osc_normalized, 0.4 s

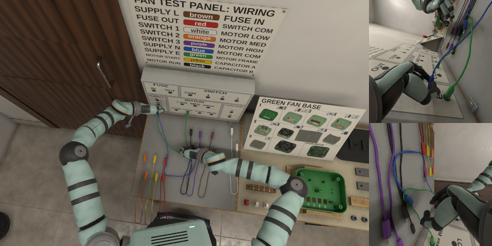R 516 11 62, 63 13 -76, -20 98 0, 10, tips 15 24 91, 15 56 92, 5 36 63. L 671 178 96, 49 -30 -82, 1 94 -34, 0, tips 21 -33 88, 15 -49 91, 5 -38 53. Base. Camera 223 -11 1146, 35 5 -93, 14 -99 0

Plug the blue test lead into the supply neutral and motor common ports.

[0.008, 0.002, -0.005, 0.000, 0.000, 0.000, 0.74, 0.000, 0.000, 0.000, 0.000, 0.000, 0.000, 0.000, 0.000, 0.000, -0.090, -0.033, 0.005, 0.000, 0.000, 0.000, 1.00, 0.000, 0.000, 0.000, 0.000, 0.000, 0.000, 0.000, 0.000, 0.000, 0.002, 0.001, 0.000]
